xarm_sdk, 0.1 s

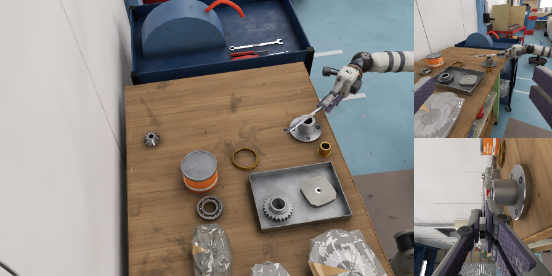R 394 -368 919, 74 67 0, -1 0 -100, 6. L 292 158 1081, 38 -91 -12, -92 -38 -4, 120. Camera 814 398 1840, -4 -61 -79, -99 14 -6
right.set_servo_cartesian([394.2, -367.7, 918.6, -90.3, 0.2, -48.0])
right.set_gripper_position(42)
left.set_servo_cartesian([291.7, 157.6, 1081.5, -162.0, -82.5, -85.4])
left.set_gripper_position(850)

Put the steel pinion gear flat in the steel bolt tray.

right.set_servo_cartesian([409.7, -364.3, 954.6, -93.9, -1.5, -48.5])
right.set_gripper_position(3)
left.set_servo_cartesian([291.6, 157.8, 1081.5, -161.9, -82.5, -85.4])
